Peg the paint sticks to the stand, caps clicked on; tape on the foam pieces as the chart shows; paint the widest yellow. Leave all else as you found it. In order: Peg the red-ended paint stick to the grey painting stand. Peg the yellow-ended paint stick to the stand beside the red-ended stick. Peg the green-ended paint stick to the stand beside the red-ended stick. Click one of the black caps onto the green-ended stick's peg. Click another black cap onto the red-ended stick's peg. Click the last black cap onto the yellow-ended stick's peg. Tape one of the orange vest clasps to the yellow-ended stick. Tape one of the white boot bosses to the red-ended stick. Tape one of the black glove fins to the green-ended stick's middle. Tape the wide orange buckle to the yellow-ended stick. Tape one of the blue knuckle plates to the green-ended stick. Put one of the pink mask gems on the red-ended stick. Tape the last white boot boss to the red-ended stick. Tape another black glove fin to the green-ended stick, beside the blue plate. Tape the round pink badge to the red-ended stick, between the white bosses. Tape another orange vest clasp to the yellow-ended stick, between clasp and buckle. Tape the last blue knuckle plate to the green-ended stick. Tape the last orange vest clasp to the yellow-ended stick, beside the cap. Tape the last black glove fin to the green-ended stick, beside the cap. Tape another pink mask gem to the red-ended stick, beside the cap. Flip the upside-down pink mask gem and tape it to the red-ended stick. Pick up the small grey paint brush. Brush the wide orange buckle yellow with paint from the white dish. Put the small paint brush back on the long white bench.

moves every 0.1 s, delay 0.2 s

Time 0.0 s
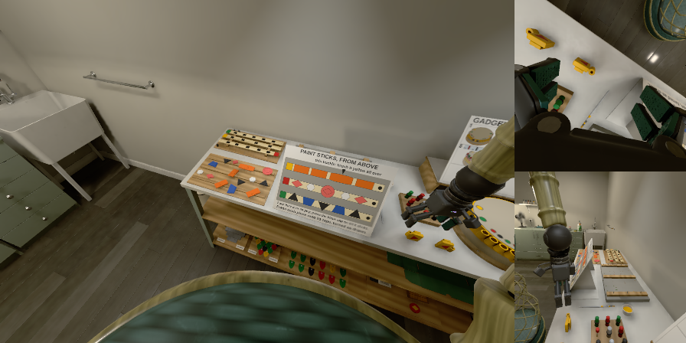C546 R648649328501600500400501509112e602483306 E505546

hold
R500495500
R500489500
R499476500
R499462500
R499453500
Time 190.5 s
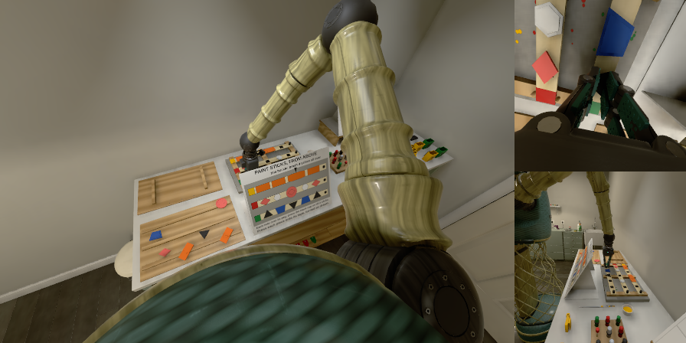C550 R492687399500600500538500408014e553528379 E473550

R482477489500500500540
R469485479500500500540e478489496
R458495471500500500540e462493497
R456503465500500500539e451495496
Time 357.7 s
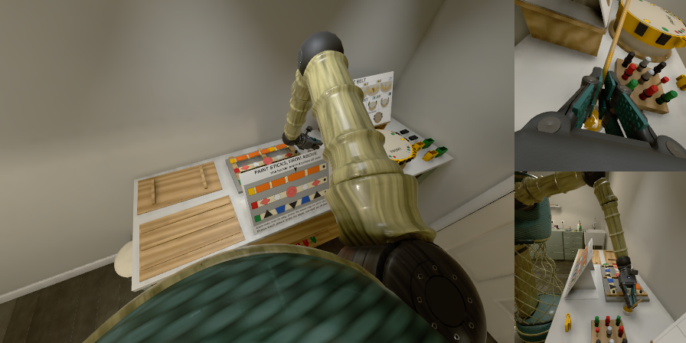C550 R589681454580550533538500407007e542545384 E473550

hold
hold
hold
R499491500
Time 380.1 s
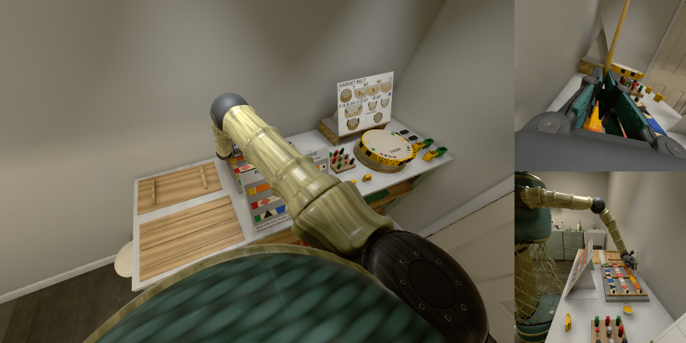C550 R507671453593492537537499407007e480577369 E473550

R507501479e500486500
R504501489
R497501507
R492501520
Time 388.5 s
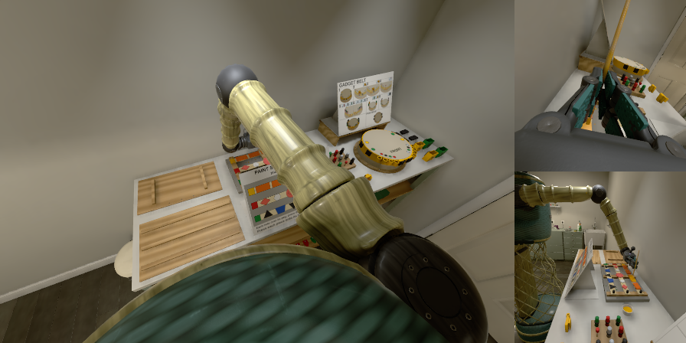C550 R525664453592509538538500408007e492556373 E473550

R562504501495501512500
R562503501495500511500e548474510
R561503501496500511500e552476509
R561503501496500512500e553479508
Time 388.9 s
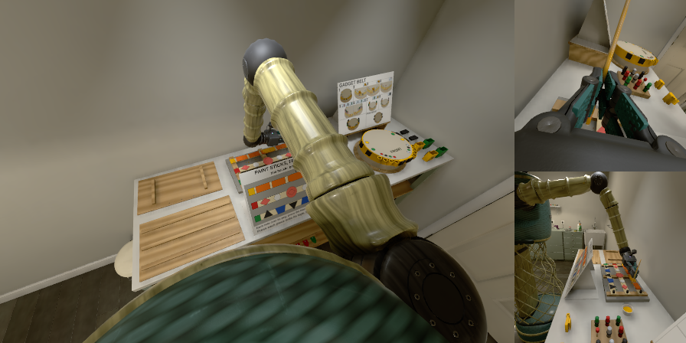C550 R548665453590525536538500407007e505547377 E473550

R561504501495500512500e554481506
R560504501495500511500e554482503
R552507500497500509500e547490502
R539512500497500507500e537498502
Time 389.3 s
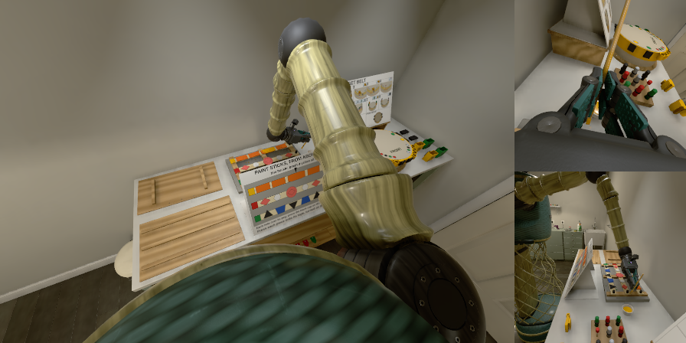C550 R578668454584543534538500407007e534536381 E473550

R522521500498500504500e519513505
R507527500e504521506
R499526500e496523506
R498520500e497518504
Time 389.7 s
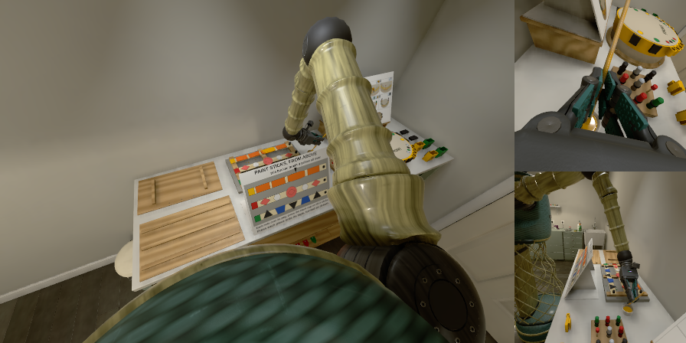C550 R589675454580550532537500407007e543537382 E473550

R499510499
hold
R499499499
hold
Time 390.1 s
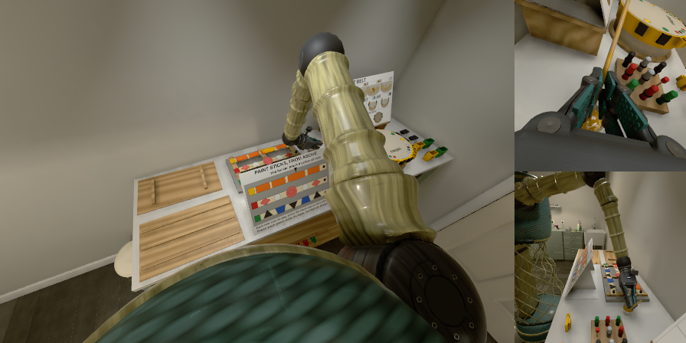C550 R589682454580550532538500407007e542545384 E473550

hold
hold
R500491500
R499482500
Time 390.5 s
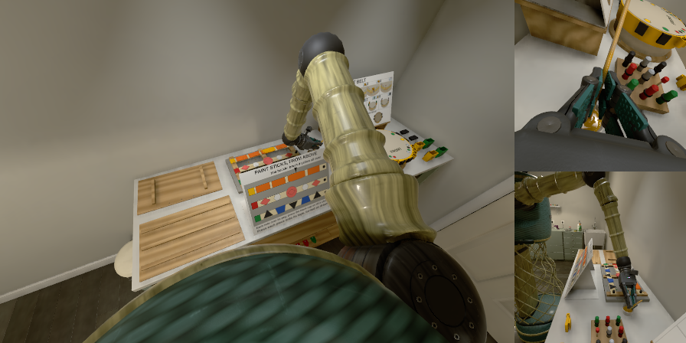C550 R589682454580550532538500407007e542545384 E473550

R494471499501500499500
R486466498501500497500e492475493
R467474498502500494500e475488495
R450488497504501490500e455506497
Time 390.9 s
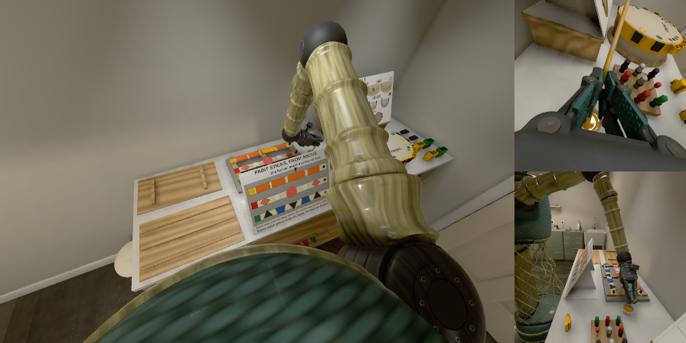C550 R586671454581549533538500408007e541536381 E473550

R440495497505501487500e443518497
R436497497505500487500e442521495
R437496496505500488500e445522493
R439496495505500488500e446525491
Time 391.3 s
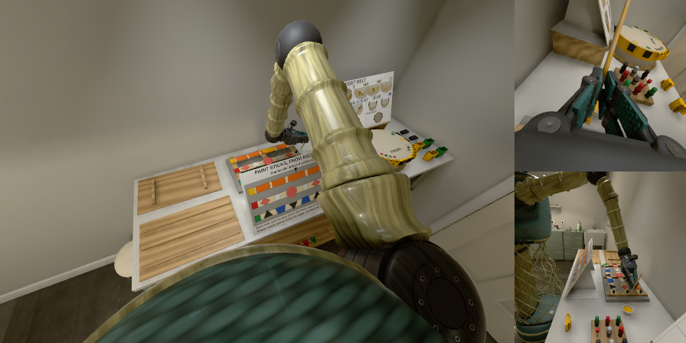C550 R563667452587533536538500407007e520541380 E473550

R438497495505500488500e451527490
R437497496505500487500e453529488
R438496497505500487500e454531486
R439496496505500488500e457533486
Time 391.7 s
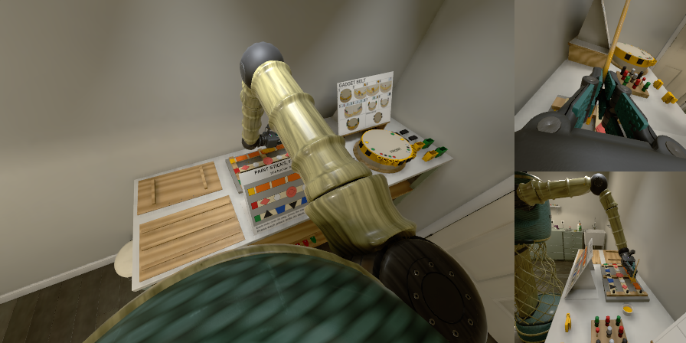C550 R536666451592515537538500407007e499551376 E473550

R440497495505500488500e460534484
R445499496504500489500e467535486
R462509497503500492500
R483517500502500496500
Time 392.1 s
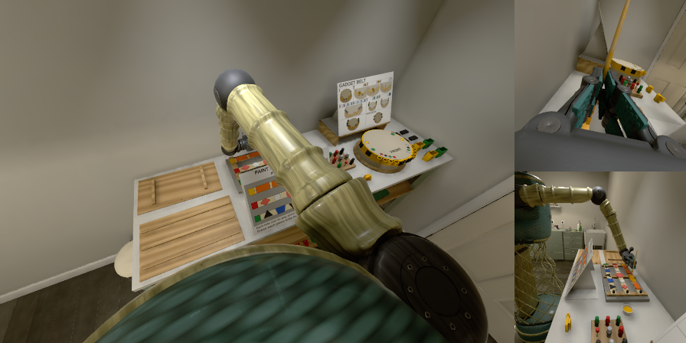C550 R511664450593497537537500407007e482565370 E473550

R496518500
R500512500
R500505500
hold
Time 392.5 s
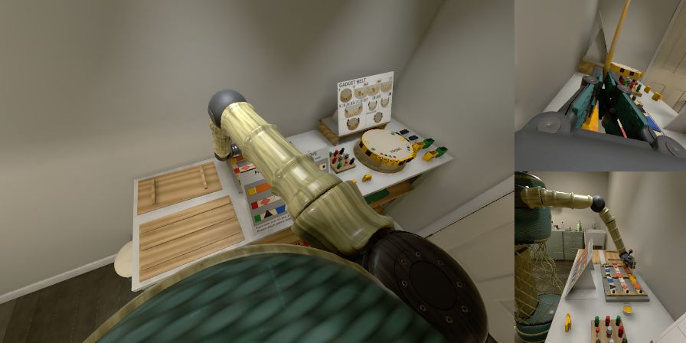C550 R506671449593493537537500407007e479575368 E473550

hold
hold
R500501498
R503501492
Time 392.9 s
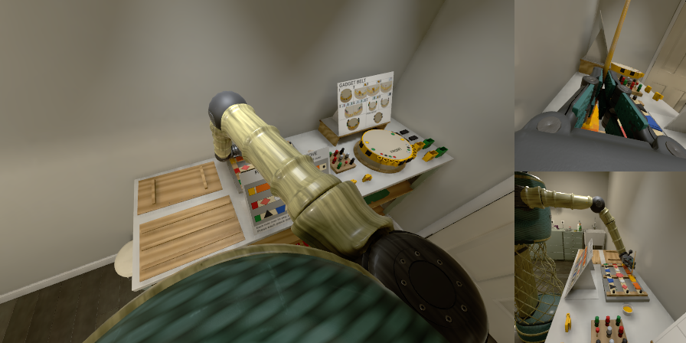C550 R506671450592492537537500407007e479575368 E473550

R505501486
R505501486499500500500
hold
R496501508
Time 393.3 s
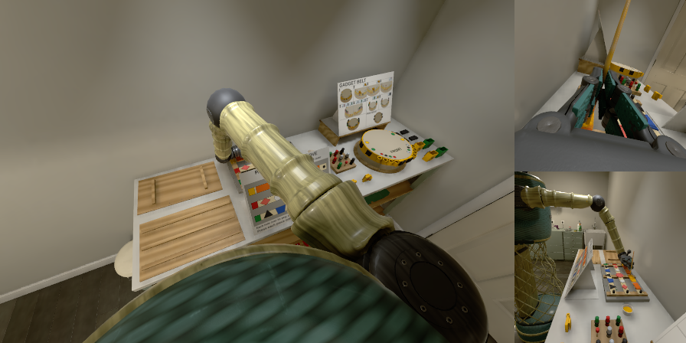C550 R508671446592493538538500408007e478572368 E473550

R491501520
R491501520e505513503
hold
R502501493
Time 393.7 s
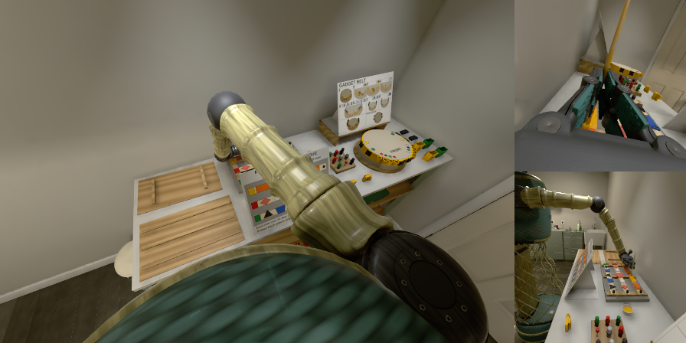C550 R505671451593492537537499407007e480577368 E473550

R506501480
R506501480
R503501489
R497501506
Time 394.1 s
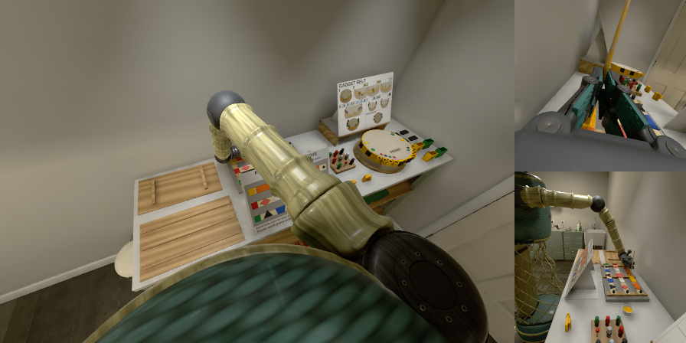C550 R507671446592492538538500408007e478573368 E473550

R492501518
R491501519
R495501510
R500501494e500494500
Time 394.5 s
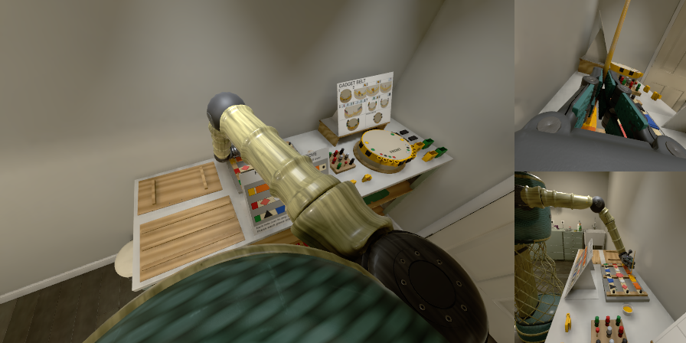C550 R505671450593492537537499407007e478576368 E473550

R503501480e498487500
R503501480
R501501489
R497501505
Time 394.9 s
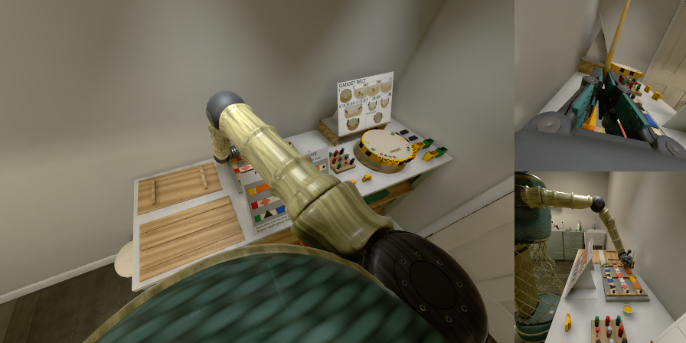C550 R505671445592492538539500408007e478573367 E473550

R493501517
R493501518
R496501509
R501501494
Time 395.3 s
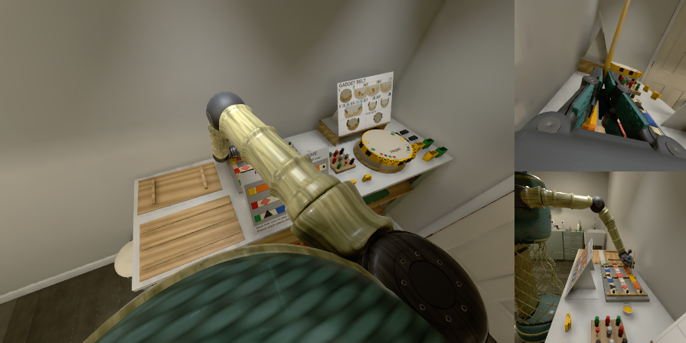C550 R503671450593492537537499407007e478576368 E473550

R506501483
R506501482e500488501
hold
R498501506
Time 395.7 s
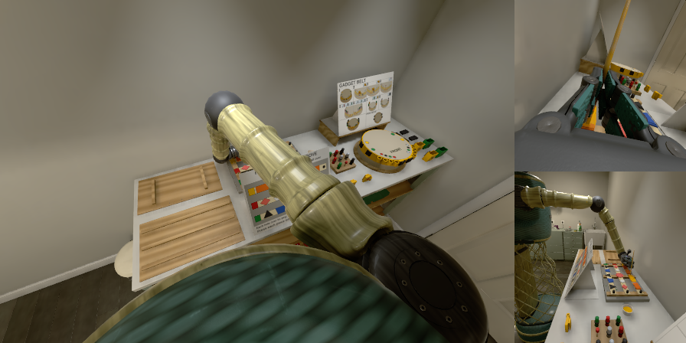C550 R505671445592493538538500408007e478573367 E473550

R493501517
R493501517
R496501509
R502501495
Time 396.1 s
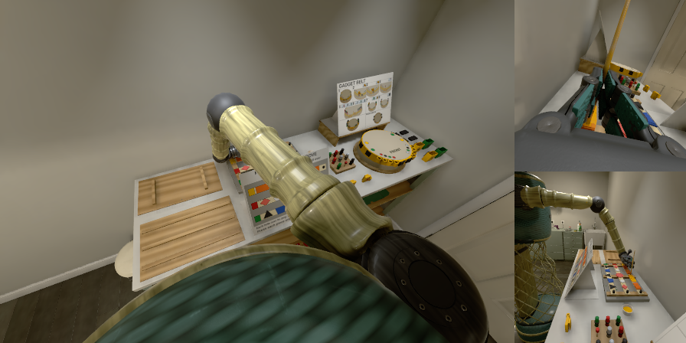C550 R503672449593492537537499407007e478577368 E473550

R506501483
R506501482
R503501490
R498501505
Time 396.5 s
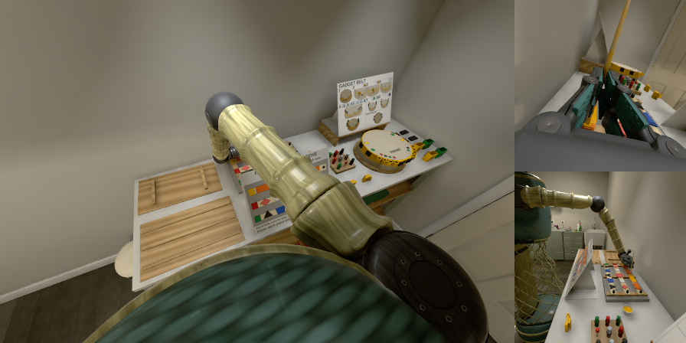C550 R504672445592492538538500408007e477574367 E473550

R493501517e505511503
R493501517e505511503
R497501510
R502501495
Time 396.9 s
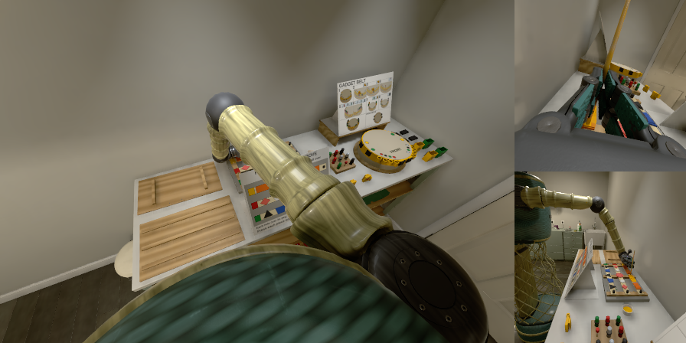C550 R503670449593492537537499407007e478576368 E473550

R506501483
R506501483
R504501491
R498501505
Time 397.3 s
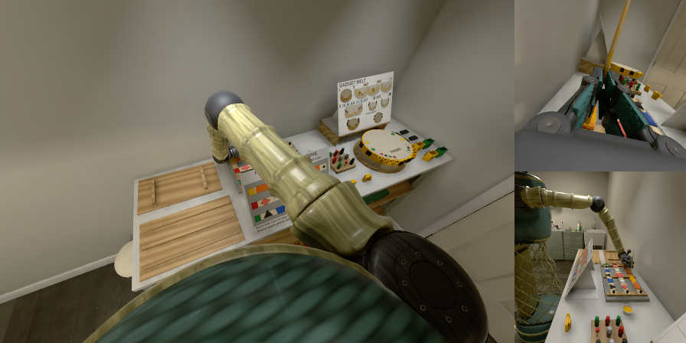C550 R504671445592492538538500408007e477573367 E473550

R494501516
R494501515
hold
hold
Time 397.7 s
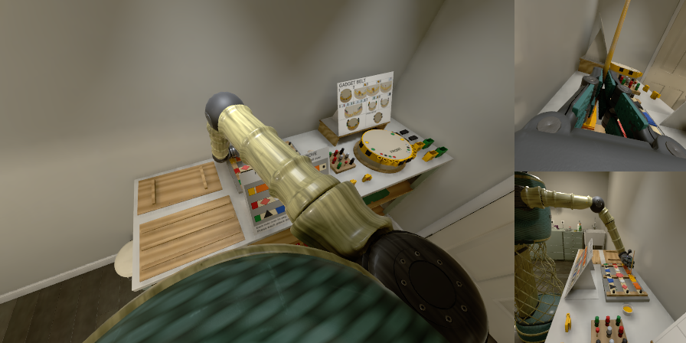C550 R503671449593493537537499407007e478576367 E473550

hold
R499501504e505501503
R498501504e503502502
R502501494e499496500
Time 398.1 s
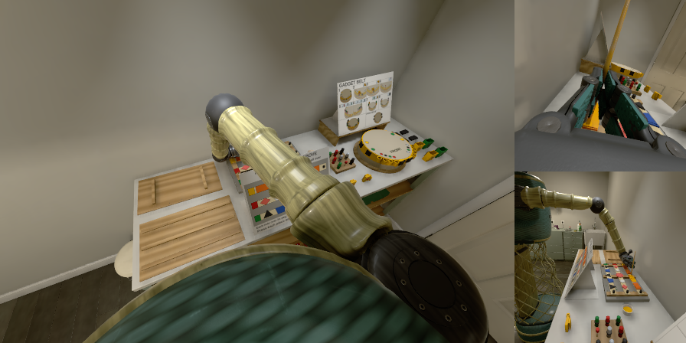C550 R503671449592492537537499407007e477576367 E473550

R506501483e497488499
R506501482
R504501490
R498501506
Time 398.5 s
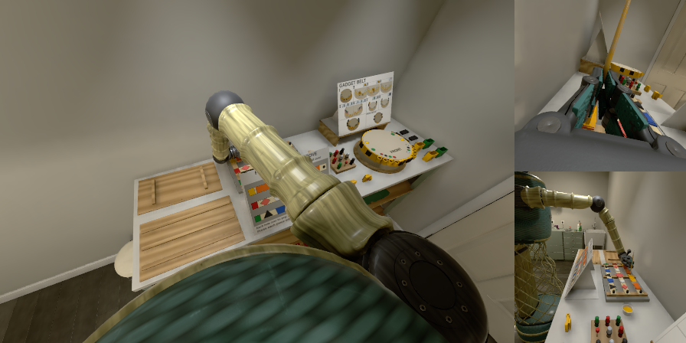C550 R504671445592492538538500408007e478573367 E473550

R494501518
R494501517
R496501509
R501501495
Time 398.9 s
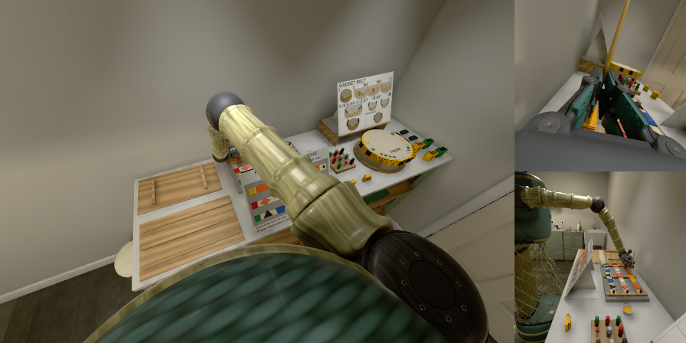C550 R503671449593493537537499407007e478575368 E473550

R506501483
R506501482e500489501
R504501490
R499501506
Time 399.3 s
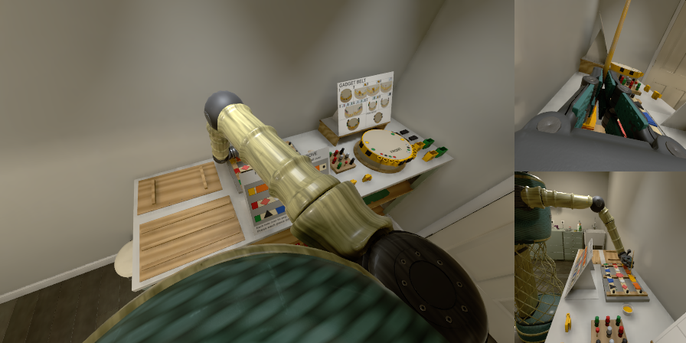C550 R504671446592492538538500408007e477574367 E473550

R494501518
R493501518
R495501510
R499501500
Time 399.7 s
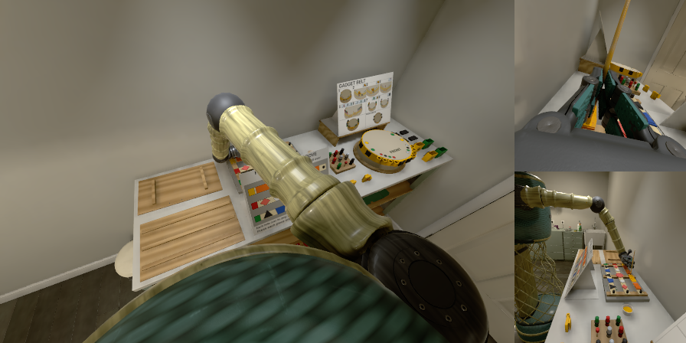C550 R503671449593492537537499407007e478577368 E473550

R502500493
R503498491
R501496494
R497493499
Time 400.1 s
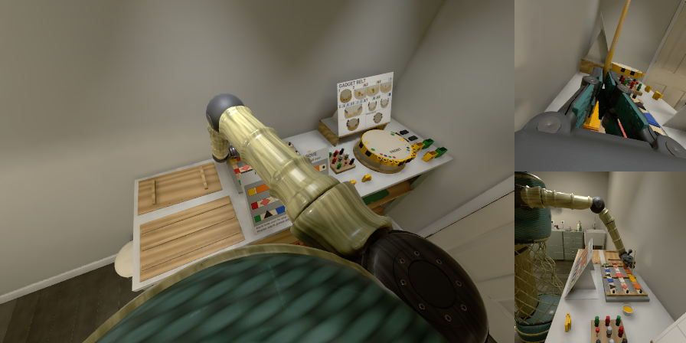C550 R503671448592492538538500408007e478575367 E473550

R492491502
R485486505
R480482507e498494499
R483484506e498495499
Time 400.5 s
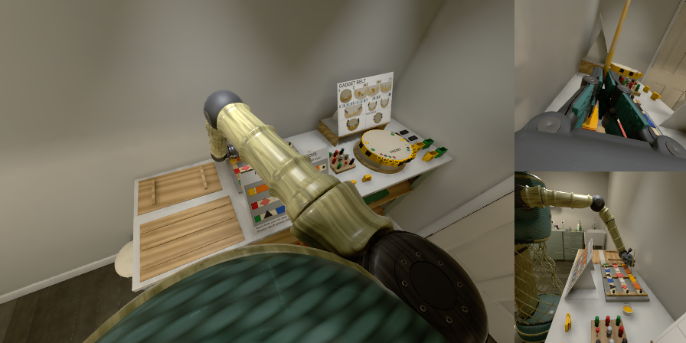C550 R501669448592493538538500407007e477573367 E473550

R490489504
R495495502
R498499500
hold
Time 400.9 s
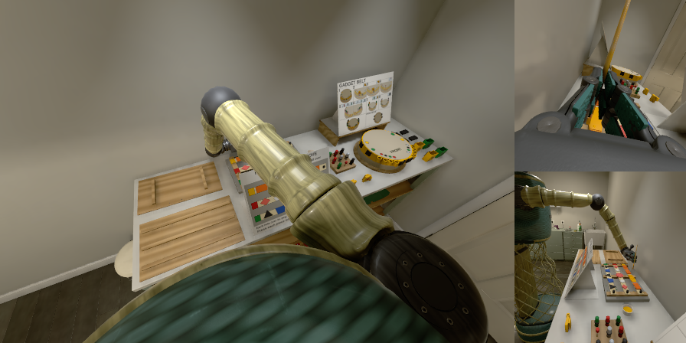C550 R495662450592493537538500407007e475571366 E473550

hold
hold
hold
R502494497500501502500
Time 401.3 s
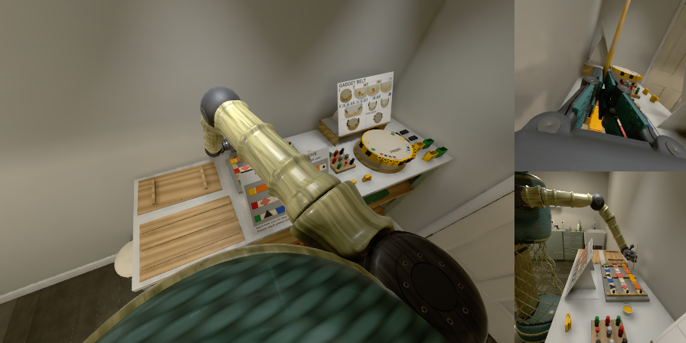C550 R495662450592493538538500407007e475571366 E473550

R506489494498502505500
R517493485495505513500
R527501475493509521500
R532505470492511526500e547444517
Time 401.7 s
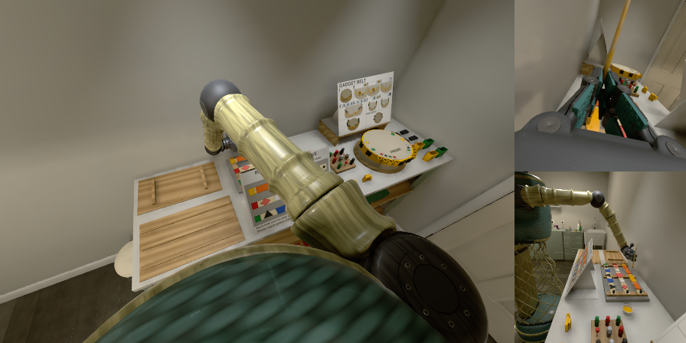C550 R498660447594502535535500406007e478561367 E473550

R533507469492511528500e559444518
R534508469493512529500
R532508468494512529500
R531507468495512529500
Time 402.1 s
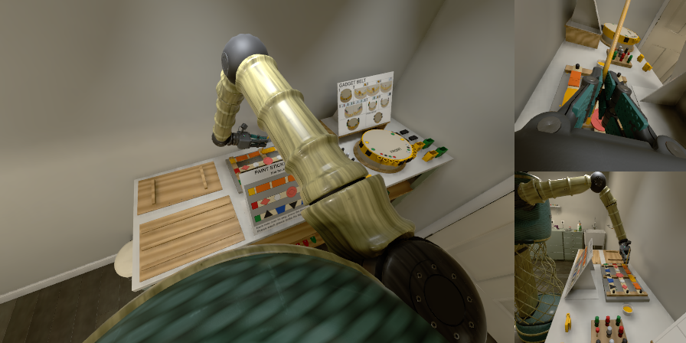C550 R512663434589541519521500402007e500538373 E473550

R530507470496511528500e581464507
R523505477497508522500e569476504
R515504485498506515500
R506502493
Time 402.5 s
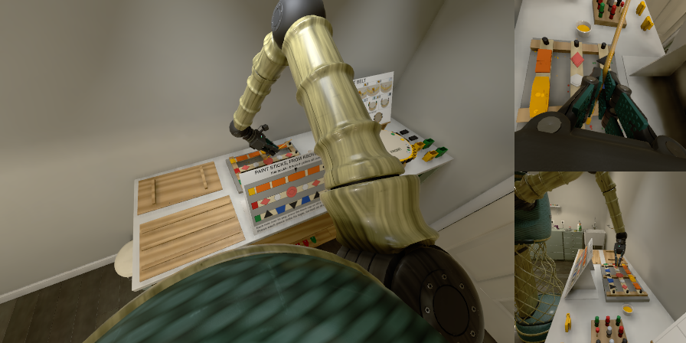C550 R524666422569572505507500400007e529523376 E473550

R501500497500501502500
R499499499
hold
hold
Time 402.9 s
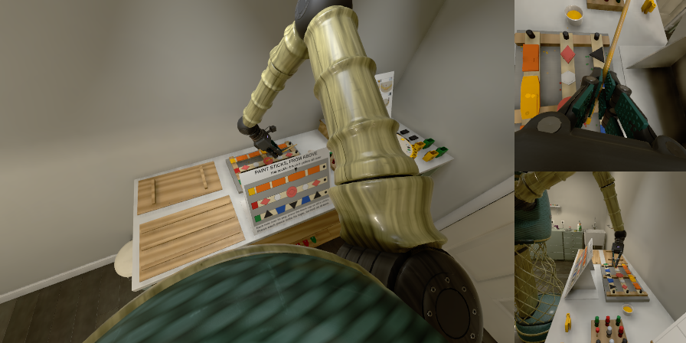C550 R526666420564577503504500400007e536521375 E473550

hold
R500500500
R501500500
hold
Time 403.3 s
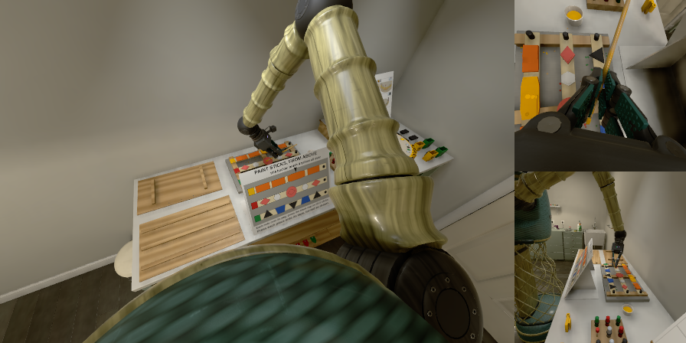C550 R526666420564577503504500400007e536521375 E473550

hold
hold
hold
R506500500500504502500
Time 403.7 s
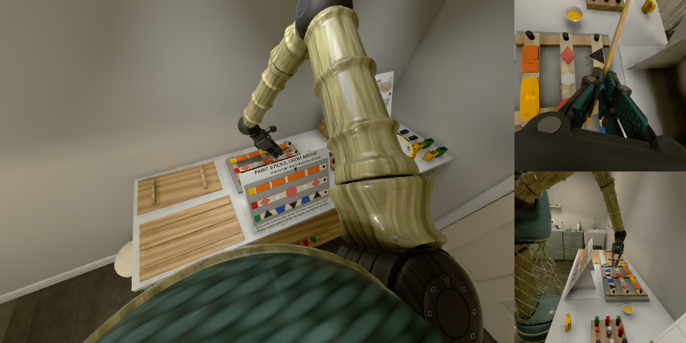C550 R526666420564577503504500400007e536521375 E473550

R516500501500508504500
R532500503499515509500e548501503
R543501504500521512500e567502501
R549503503501525514500e576504497
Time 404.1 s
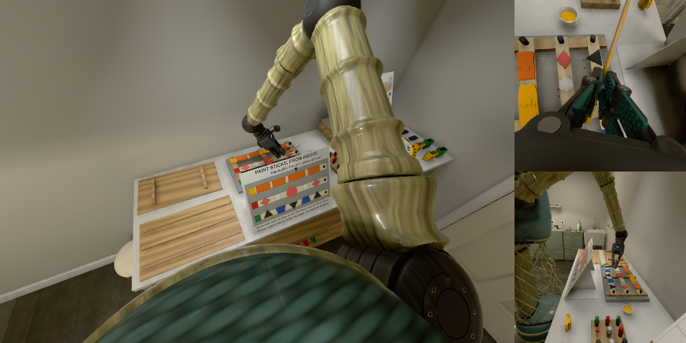C550 R534667421559580495492500400007e546521376 E473550

R550505501503526514500e577506492
R548505500504527514500
R546506498505527514500
R543507498507527514500
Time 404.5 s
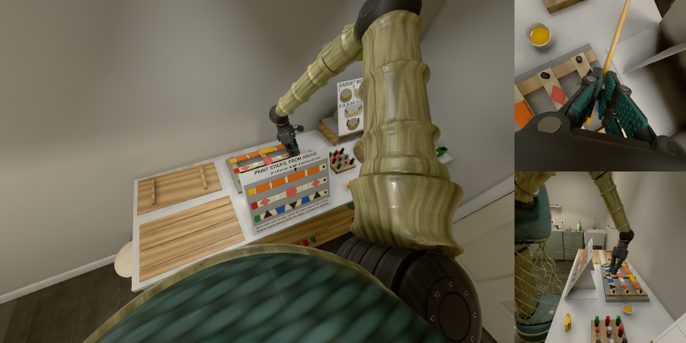C550 R554669422536591480456498410007e578523372 E473550

R542509497509527513500
R541511496510527512500e564509472
R540512494510526511500e560510470
R539516492511526509500e553510470
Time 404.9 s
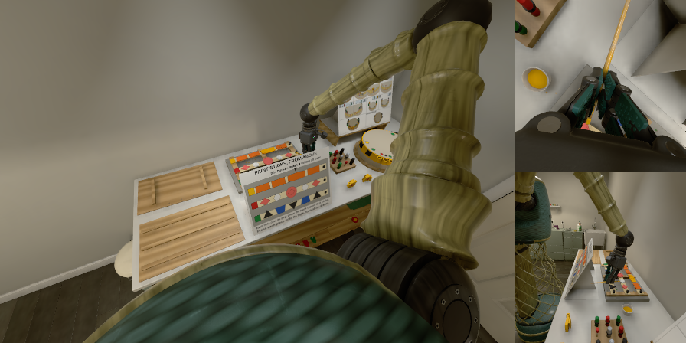C550 R572673421509598483424495435007e607526362 E473550

R537521490512524508500
R525531488509515505500
R513538490505506502500
R504538494
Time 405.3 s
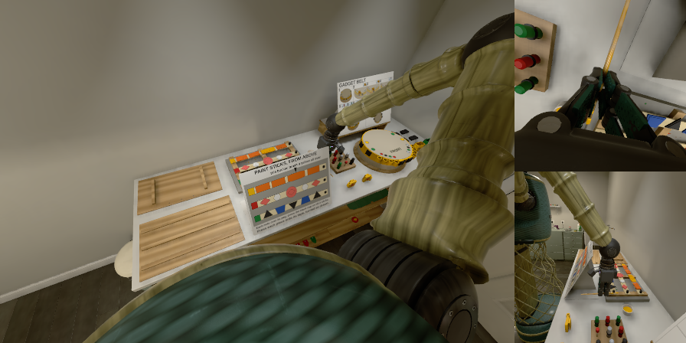C550 R587683418493600498408492461007e625532352 E473550

R500531498e496521511
R499521498e498518508
R499513498e499512505
R499506498e501508502
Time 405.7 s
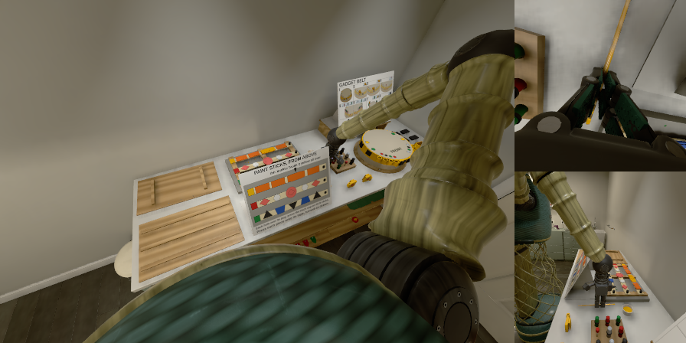C550 R588697415493600499408493462007e622540356 E473550

hold
hold
R499500499501500500513
hold
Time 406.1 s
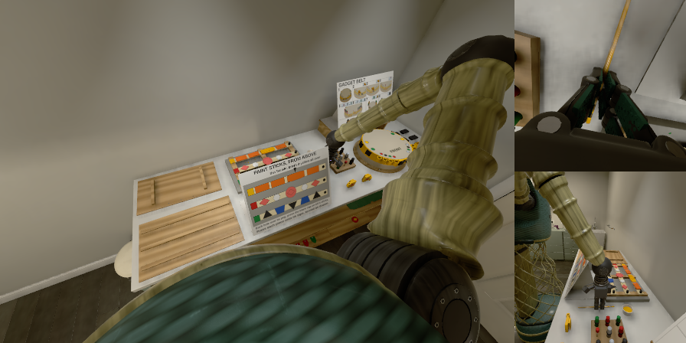C550 R588698415493600499408493462007e622541357 E473550

hold
hold
R501500501
R500493500
